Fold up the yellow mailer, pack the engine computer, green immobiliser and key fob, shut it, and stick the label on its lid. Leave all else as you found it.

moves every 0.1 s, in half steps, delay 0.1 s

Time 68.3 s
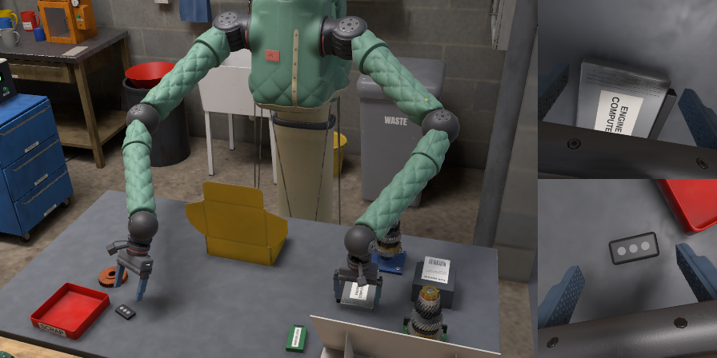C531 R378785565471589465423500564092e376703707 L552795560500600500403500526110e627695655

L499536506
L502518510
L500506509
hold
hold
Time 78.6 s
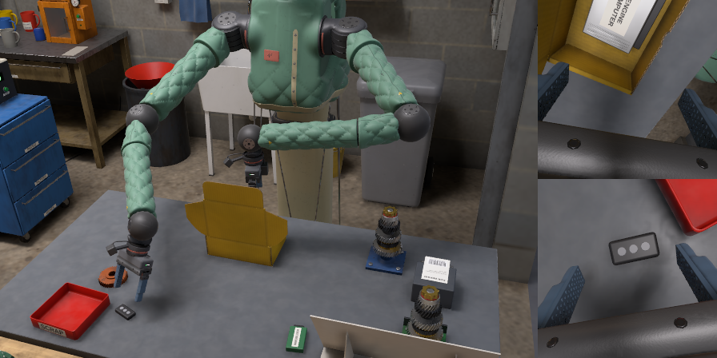C531 R378785565471589465423500564092e376702707 L477753647504600500510500600110e602682642

L573448440496472498500
L570454429496470498500
L563468420496470498500
L557476410496468500500
L554484404493468501500
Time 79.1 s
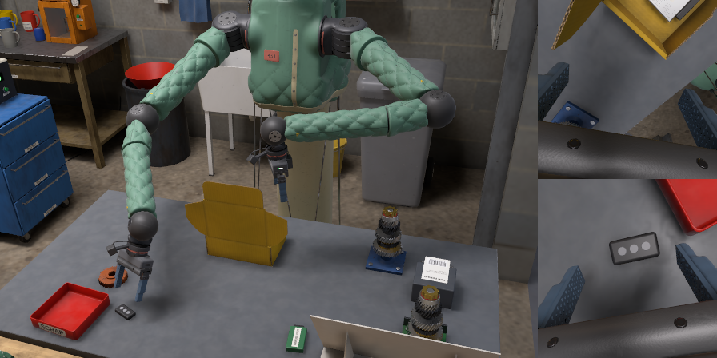C531 R379785565471589465423500564092e376702707 L499739628505600499481502598110e621675647

L548490403493468501500e513492505
L540500401492468502500e500498500
L533512397492466502500e488508496
L528520397492466502500e483512493
L522522396491466504500
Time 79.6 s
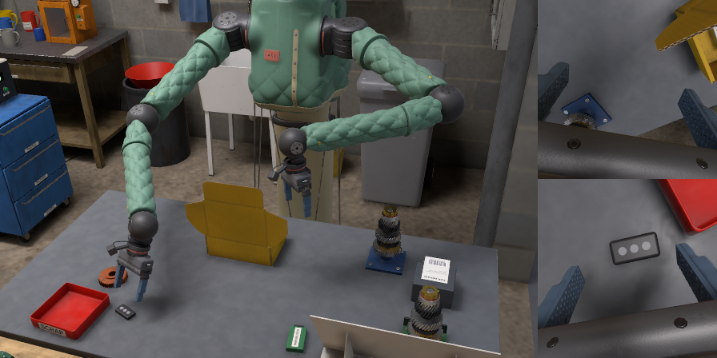C531 R379785565471589465423500564092e376702707 L511739601505600495453507588110e627673649

L515532397490466506500
L506540404492468507500
L504546404492468507500
L500550402490466506500e436530479
L493554408489466508500
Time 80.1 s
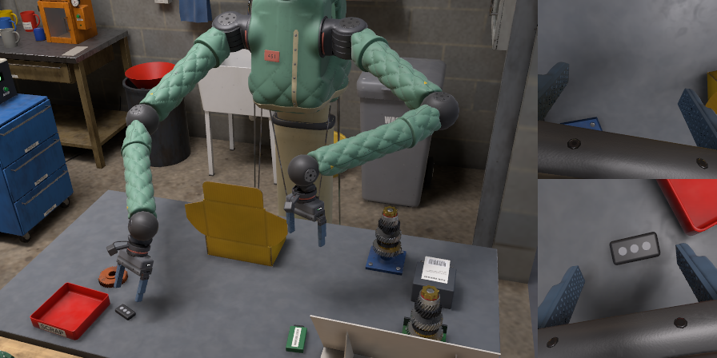C531 R379785565471589465423500564092e376703707 L516748574502599489428509569110e621678648

L486560413491468509500
L482570415491468509500
L478568418491468509500
L476572421490468510500e401550485
L476572426492468511500e394546486
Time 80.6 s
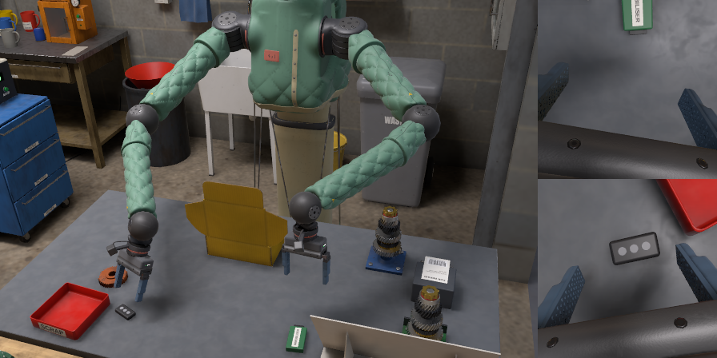C531 R379785565471589465423500564092e376702707 L513765549499598483410507543110e606687644

L472578430492468511500
L469574440492472511500
L476548464494482506500
hold
hold
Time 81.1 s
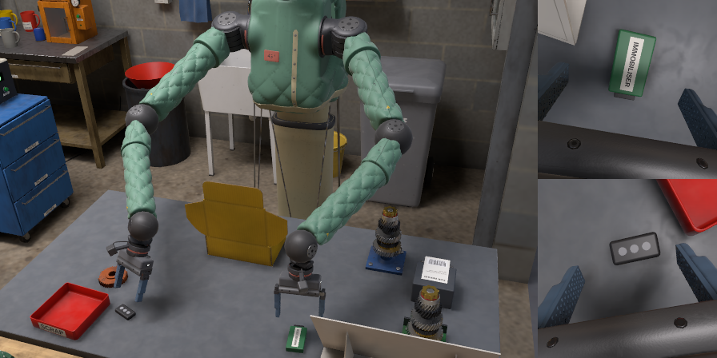C531 R379785565471589465423500564092e375702707 L507784532496597477402500519110e587697643

L499494506497500501500
hold
hold
L493536501500500500467
L491570500
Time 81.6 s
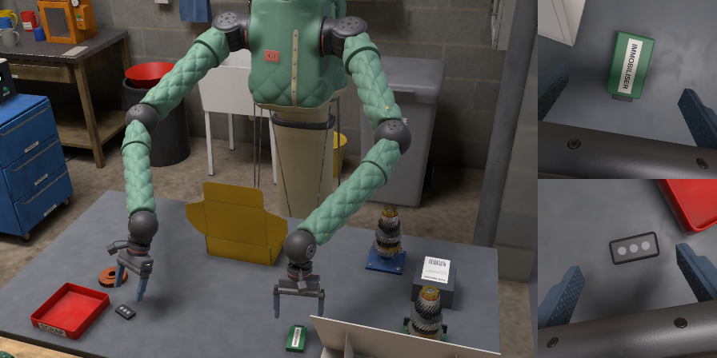C531 R379785565471589465423500564092e375702707 L507783532496597476402500519110e587697643

L493578501
L497558496
L496538498
L498522499
L500508500e434508501
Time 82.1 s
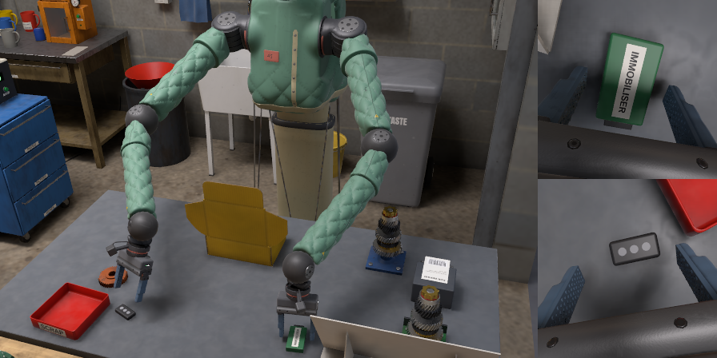C531 R378785565471589465423500564092e375702707 L506800530496597476402500519077e577705644

hold
L499492502500500500500
L500494504
L500494504500500500460
L500496504500500500460
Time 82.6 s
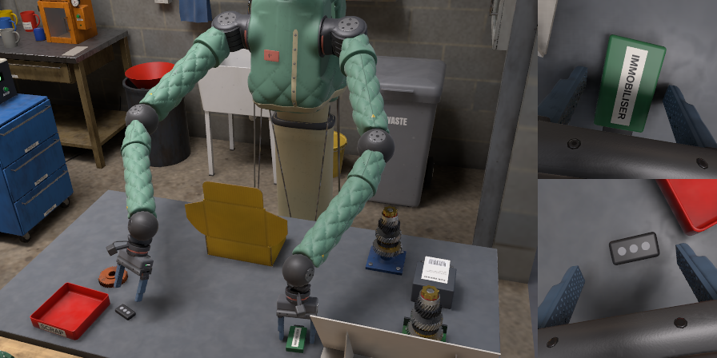C531 R378785565471589465423500564092e375702707 L505802530496597476402500518077e575705644

L500494504500500500460
L501494503500500500460
L501494503498500499490
L498494504498500499490
L500494504500500500490
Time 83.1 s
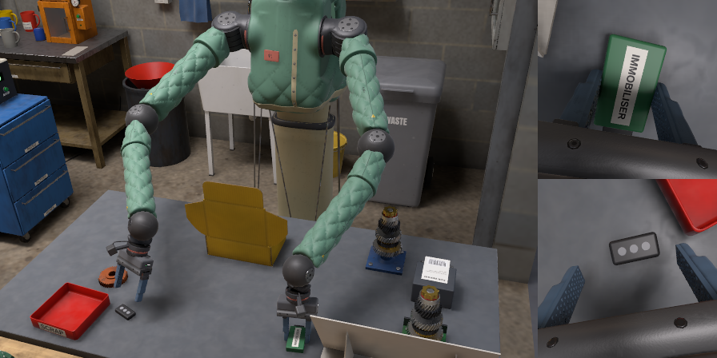C531 R378785565471589465423500564092e375702707 L506802530496597476402500518049e575705644

hold
L501494503
hold
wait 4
L498492504
hold
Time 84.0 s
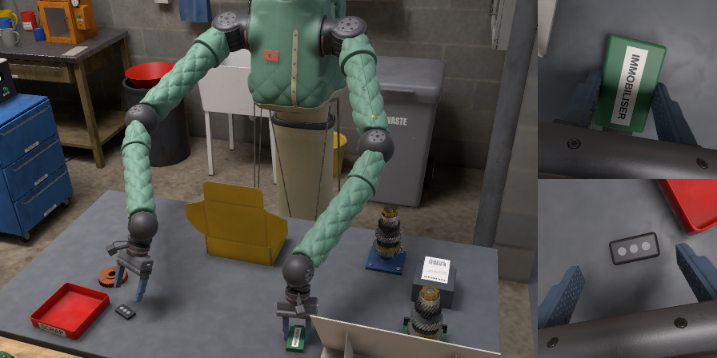C531 R378785565471589465423500564092e375702707 L505802530496597476402500518049e575705644

hold
L500494504
hold
L500488504
L502464505
L502436508
L511422531
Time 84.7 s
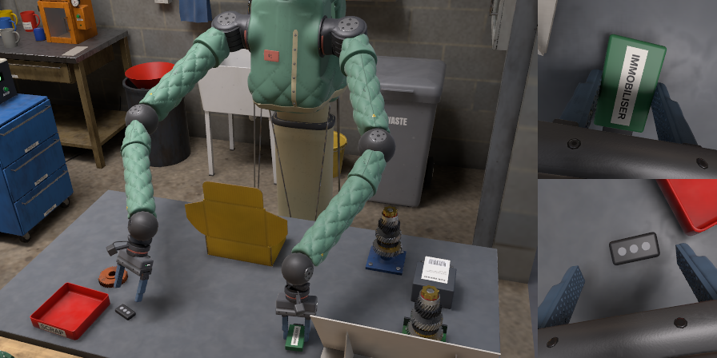C531 R378785565471589465423500564092e375702707 L505800530496597476402500519049e577704644

L516428559
L525438579502502501500e575480504
L528446592e577482509
L528452597503502499500e570486513
L528456599504502497500e567488518
